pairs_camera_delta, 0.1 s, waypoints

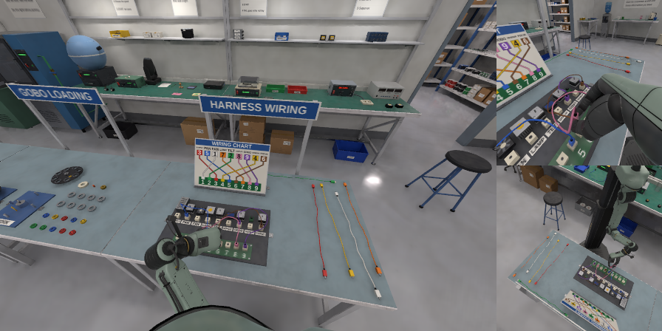R -161 288 756, -11 25 96, 99 -7 13, 3, tips 19 41 148, 21 72 150, 8 54 77, -14 52 68. Base. Head -33 41. Camera 1662, 0 -75 -66

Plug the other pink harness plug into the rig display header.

position x=+0 y=+0 z=+0 rotation rx=-0.2 ry=-0.1 rz=-0.1 grip=-3 thumb thumb_x=+1 thumb_y=+7 thumb_z=-2 index index_x=+1 index_y=-7 index_z=-2 middle middle_x=+0 middle_y=+0 middle_z=+0 ring ring_x=+0 ring_y=-1 ring_z=+0 | base forward=+3 left=+0 turn_left=-0.9 | head pan=-0.1 tilt=+0.0
